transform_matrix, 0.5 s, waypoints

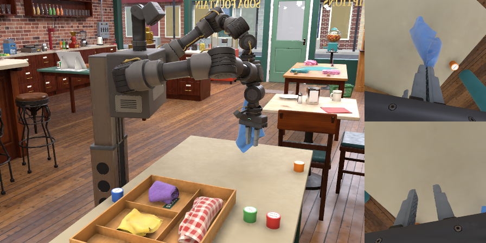R 561 -133 171, 0 -1 -100, -80 61 0, 28. L 544 118 361, 8 -4 -100, 99 9 8, 2. Base. Camera 507 -1598 657, -16 95 -26, 99 16 0
right matrix: -0.606 -0.795 -0.004 0.561 -0.795 0.606 -0.006 -0.133 0.007 0.000 -1.000 0.171; gripper: 0.028
left matrix: -0.090 0.993 0.080 0.544 0.995 0.093 -0.039 0.118 -0.046 0.076 -0.996 0.361; gripper: 0.002
base: 0.000 0.000 0.000

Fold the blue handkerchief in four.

right matrix: -0.596 -0.803 -0.004 0.561 -0.803 0.596 -0.006 -0.135 0.007 0.000 -1.000 0.171
left matrix: -0.089 0.992 0.085 0.545 0.995 0.092 -0.039 0.117 -0.047 0.081 -0.996 0.361; gripper: 0.000
base: -0.004 0.000 -0.172
